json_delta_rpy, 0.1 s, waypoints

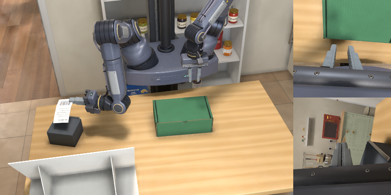R 314 -482 168, -40 -91 -7, -20 16 -97, 0. L 322 55 201, 0 0 -100, -10 -99 0, 24. Base. Camera 1670 -325 1218, -78 10 -62, 16 99 -5

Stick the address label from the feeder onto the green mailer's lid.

{"right": {"position": {"x": 2.0, "y": -1.7, "z": 5.2}, "rotation": {"roll": -0.4, "pitch": -0.5, "yaw": 0.0}}, "left": {"position": {"x": 0.8, "y": 0.2, "z": -0.2}, "rotation": {"roll": 0.2, "pitch": -0.5, "yaw": 0.4}}, "base": {"forward": 0.6, "left": -0.2, "turn_left": 0.0}}
